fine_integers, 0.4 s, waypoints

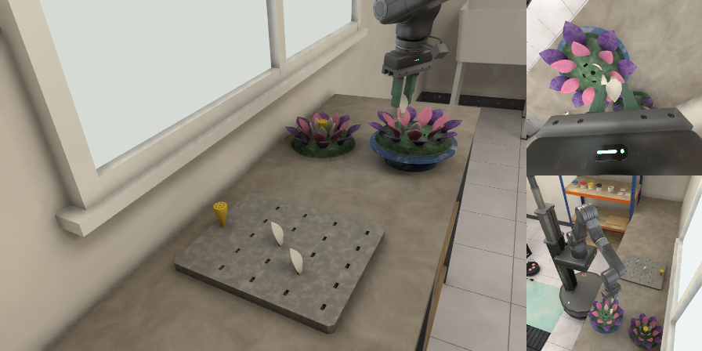R 498 -407 186, 8 -4 -100, 53 85 1, 27. Base. Camera 302 566 547, 46 -73 -50, -87 -49 -8
49820,-40731,18557,8486,29323,-306,2692,0,0,0

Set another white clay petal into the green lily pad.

49941,-48060,14773,9440,28949,-452,2095,6,-2,2
